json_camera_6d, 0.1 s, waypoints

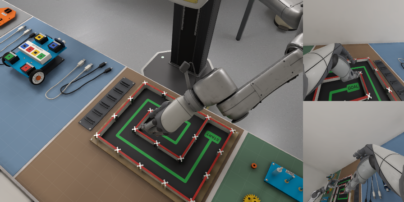R -366 -392 759, 71 66 -24, -70 65 -30, 104, tips 9 -10 133, 25 112 135, 7 113 135, -11 113 131. L -11 58 719, -55 18 82, 53 -68 51, 17, tips 15 -28 134, 17 -74 135, 7 -47 80, -11 -44 71. Base. Camera 739, -2 -56 -82
{"right": {"position": [-0.366, -0.392, 0.759], "rotation": [0.043, -0.382, -0.923, -0.699, 0.649, -0.301], "gripper": 0.104, "thumb": [0.009, -0.010, 0.133], "index": [0.025, 0.112, 0.135], "middle": [0.007, 0.113, 0.135], "ring": [-0.011, 0.113, 0.131]}, "left": {"position": [-0.011, 0.058, 0.719], "rotation": [-0.647, -0.711, -0.274, 0.531, -0.678, 0.508], "gripper": 0.017, "thumb": [0.015, -0.028, 0.134], "index": [0.017, -0.074, 0.135], "middle": [0.007, -0.047, 0.080], "ring": [-0.011, -0.044, 0.071]}, "base": [0.000, 0.000, 0.000]}

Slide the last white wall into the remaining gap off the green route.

{"right": {"position": [-0.367, -0.393, 0.759], "rotation": [0.044, -0.383, -0.923, -0.699, 0.648, -0.302], "gripper": 0.104, "thumb": [0.009, -0.010, 0.133], "index": [0.025, 0.112, 0.135], "middle": [0.007, 0.113, 0.135], "ring": [-0.011, 0.113, 0.131]}, "left": {"position": [0.004, 0.021, 0.707], "rotation": [-0.615, -0.692, -0.379, 0.498, -0.713, 0.495], "gripper": 0.030, "thumb": [0.013, -0.018, 0.134], "index": [0.016, -0.084, 0.135], "middle": [0.007, -0.047, 0.080], "ring": [-0.011, -0.044, 0.071]}, "base": [0.000, 0.001, -0.001]}
